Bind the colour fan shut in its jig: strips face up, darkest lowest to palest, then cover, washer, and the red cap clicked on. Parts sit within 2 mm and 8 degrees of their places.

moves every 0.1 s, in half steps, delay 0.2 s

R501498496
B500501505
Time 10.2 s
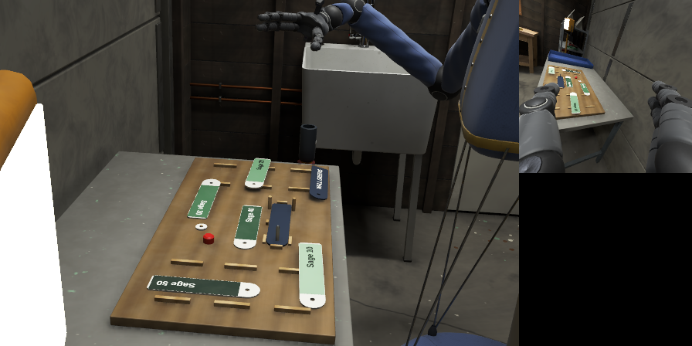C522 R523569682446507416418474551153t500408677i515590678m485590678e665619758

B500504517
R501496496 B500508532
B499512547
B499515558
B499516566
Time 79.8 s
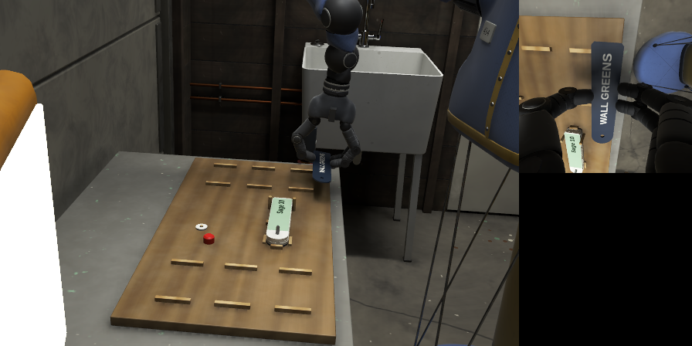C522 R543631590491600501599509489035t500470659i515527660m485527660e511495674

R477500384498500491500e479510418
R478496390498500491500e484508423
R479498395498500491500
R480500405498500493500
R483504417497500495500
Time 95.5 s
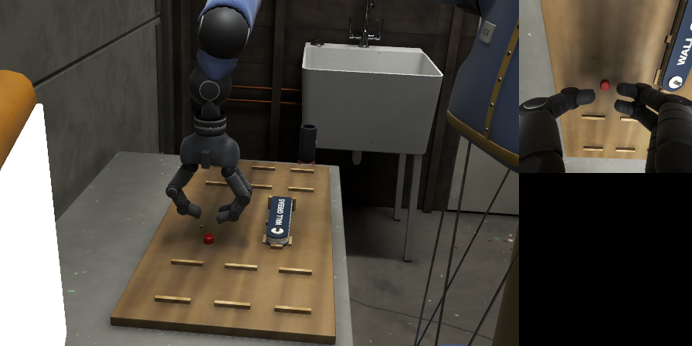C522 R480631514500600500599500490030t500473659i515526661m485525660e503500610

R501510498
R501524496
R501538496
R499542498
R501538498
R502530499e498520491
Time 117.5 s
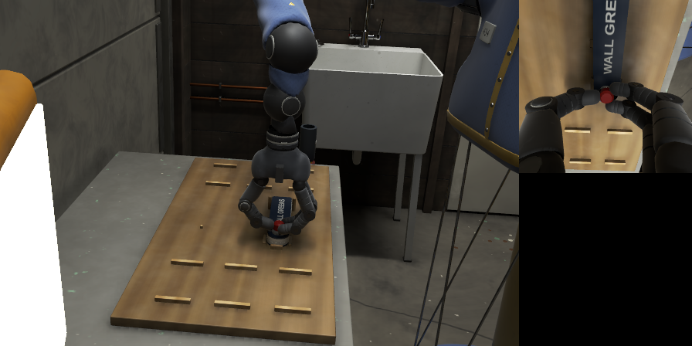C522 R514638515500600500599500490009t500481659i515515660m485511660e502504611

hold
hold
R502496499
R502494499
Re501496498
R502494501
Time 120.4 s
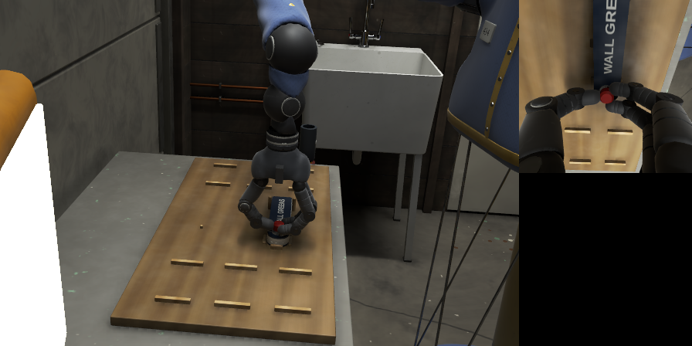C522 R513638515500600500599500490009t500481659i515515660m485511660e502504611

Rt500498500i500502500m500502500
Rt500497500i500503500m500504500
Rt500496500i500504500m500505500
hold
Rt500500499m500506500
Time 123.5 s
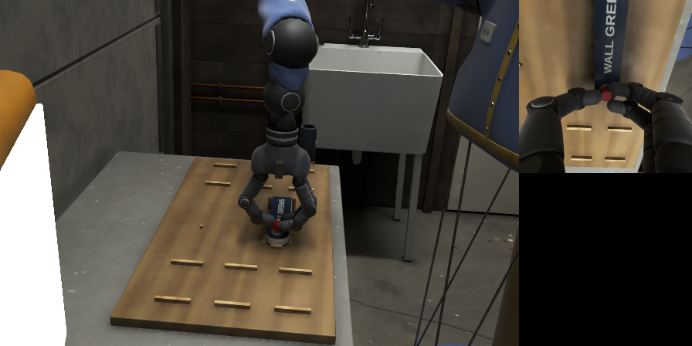C522 R513636515500600500599500490009t500483658i515515660m485513660e502503612

R502506499t500514492i500487493m500488493
R502508499t500515492i500486493
R502514499t500517490i500485492m500486492
R502518499
R502524499t500518489
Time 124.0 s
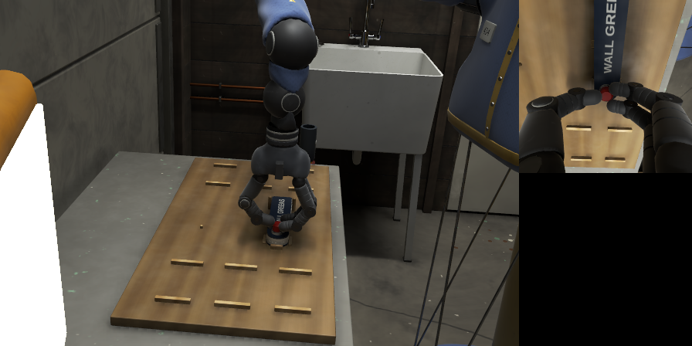C522 R513636515500600500599500489009t500483658i515514659m485513660e502503611

R502528501
R502532501
R502532499
R504532499
hold
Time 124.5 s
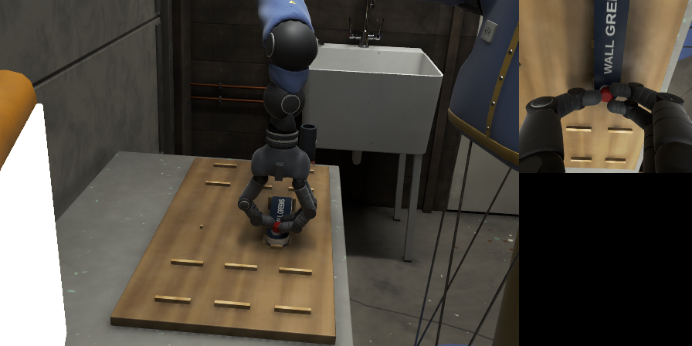C522 R513637515500600499599500489009t500483657i515515658m485514659e502504611

hold
R502526501
R502522501e500508494
R502516499e500506494
R504508499
R504504499
R504498499
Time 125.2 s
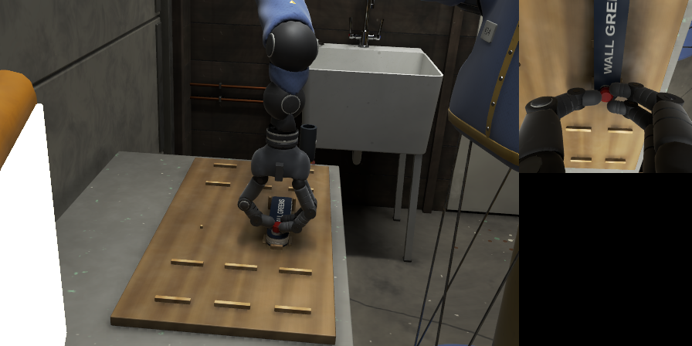C522 R513637515500600500599500489009t500483657i515515658m485513658e502503611

R504494499
R504492499
R502492499
hold
R502496499
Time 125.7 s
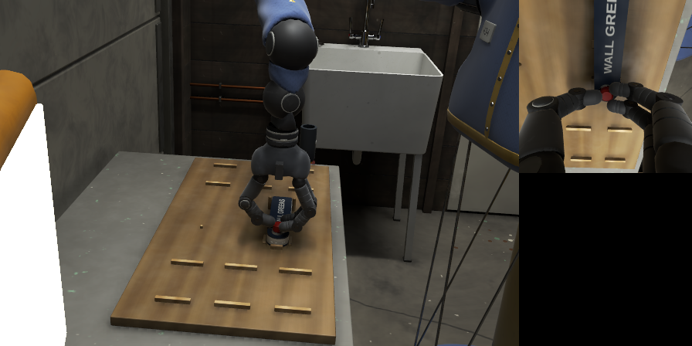C522 R513636515500600500599500489008t500483658i515515660m485513660e502503611

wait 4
R502500499
R500504500
R500504500
R502502499t500513492i500488494m500488494
Rt500505497i500496498m500496498
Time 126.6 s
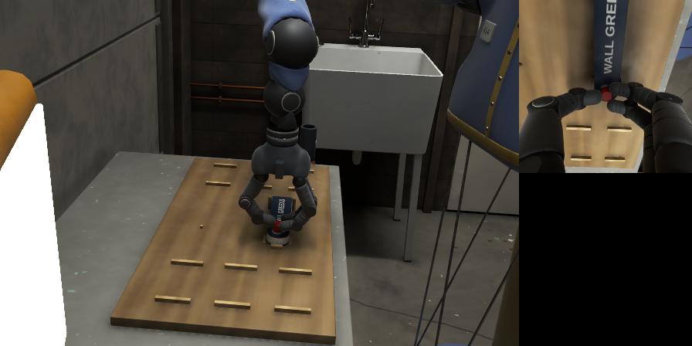C522 R513636515500600500599500490008t500484659i515515660m485513660e502503611

Rt500499500i500501500m500501500
R502500499t500498500i500503500m500503500
Rt500496500i500504500m500504500
Rt500495500i500505500m500505500
Rt500496500m500505500
Rt500498500
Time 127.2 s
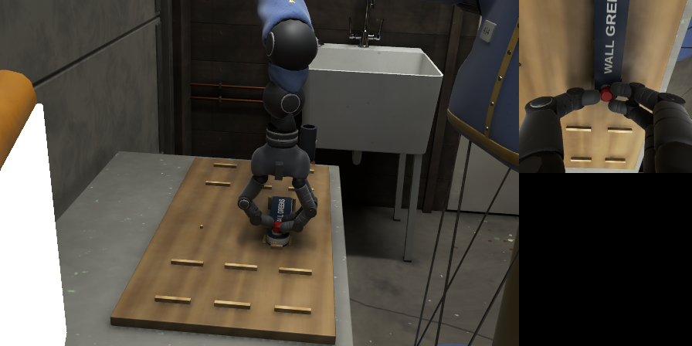C522 R513637515500600500599500490014t500480659i515518660m485516660e502503611

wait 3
Rt500501500
hold
hold
R502486499t500492500i500508500m500508500
R502472499t500485502i500517504m500517503
R502458499t500483508i500516508m500517508
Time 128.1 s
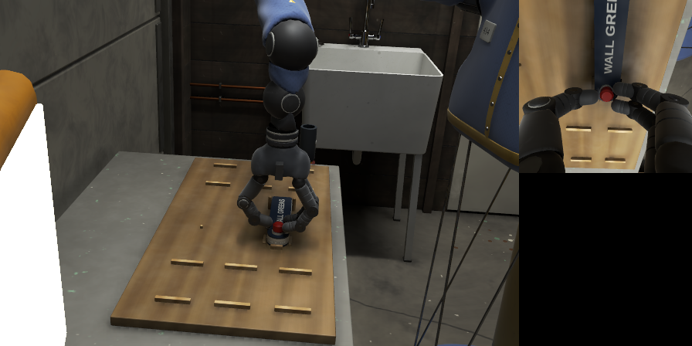C522 R513636516500600500599500490020t500478659i515521660m485521660e502503612

R502450501499500502500t500488509i500511508m500512508
R497450512495500509500i500507506m500507506e505464526
R490450528488500520500e507456552
R483432554480500536500t500498502i500502502
R476410574472500550500
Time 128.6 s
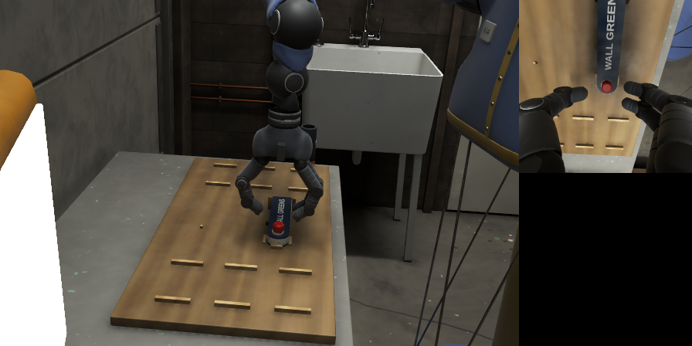C522 R513626516497600498599503489058t500459667i515539669m485540669e503496615

R473398584468500556500t500500499
R472400581468498556500
R475412570472498550500t500499500e526466611
R478426560475500545500t500499501e523480591
R481440547480500536500
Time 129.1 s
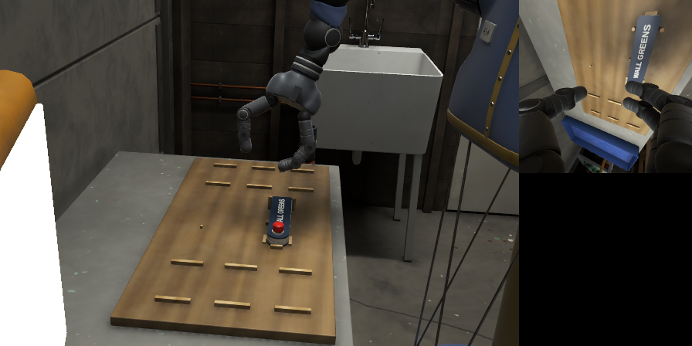C522 R505603535456586475590541484061t500458668i515541671m485541670e508480645

R486454536484500527500
R492470523491502518500
R496482514494502513500
R499490504
hold
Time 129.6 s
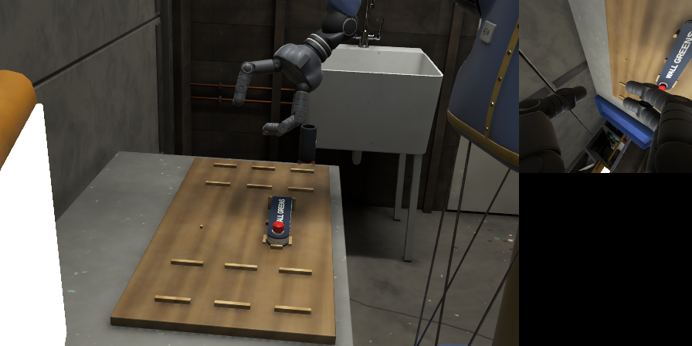C522 R500588547433564462574562475062t500457669i515541671m485541670e513477663

hold
hold
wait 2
R503498495
hold
hold
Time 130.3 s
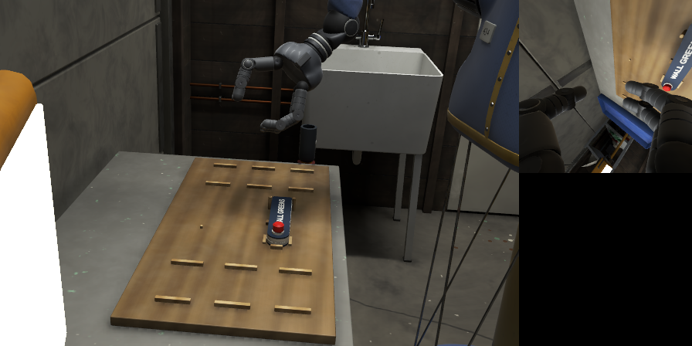C522 R500587548431562461572564474062t500457669i515541671m485541670e513477664

hold
hold
hold
hold
hold
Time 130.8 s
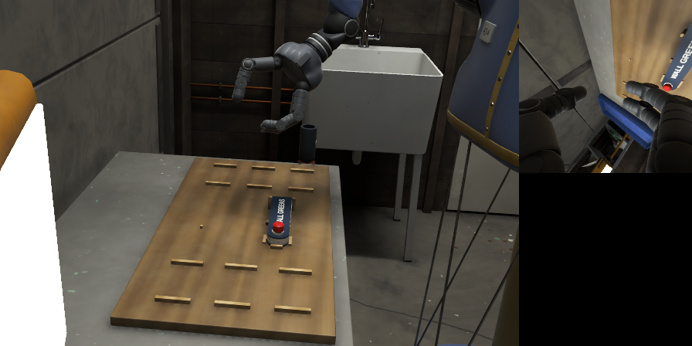C522 R500587548431562461572564474062t500457669i515541671m485541670e513477663

hold
hold
hold
hold
hold
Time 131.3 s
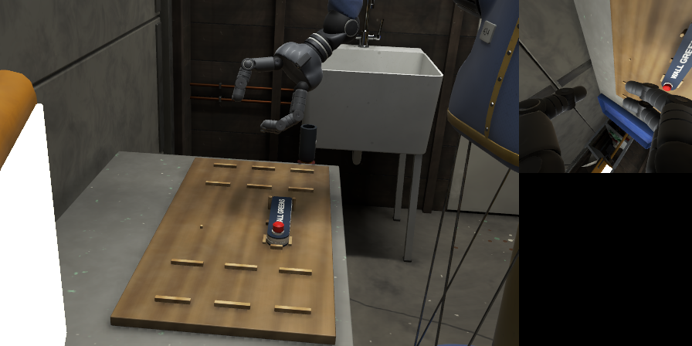C522 R500587548431562461572564474062t500457669i515541671m485541670e513477663

done
